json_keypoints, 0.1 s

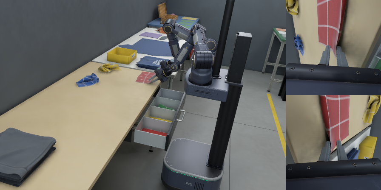R 467 -259 824, 78 7 -62, 62 5 79, 16. L 450 -43 825, 78 5 -62, -62 -4 -78, 16. Base. Camera -50 1929 1633, 25 -87 -42, -95 -31 8
{"right": {"points": [372.8, -267.1, 898.6, 455.8, -260.0, 810.5, 477.7, -258.4, 838.4]}, "left": {"points": [356.5, -49.4, 899.8, 439.2, -43.7, 811.2, 461.3, -42.1, 839.1]}, "base": [0.0, 0.0, 0.000]}

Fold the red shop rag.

{"right": {"points": [372.7, -266.8, 898.4, 455.9, -259.8, 810.4, 477.7, -258.1, 838.4]}, "left": {"points": [356.5, -49.7, 899.0, 439.0, -44.0, 810.2, 461.5, -42.5, 838.7]}, "base": [0.1, -0.1, 0.000]}
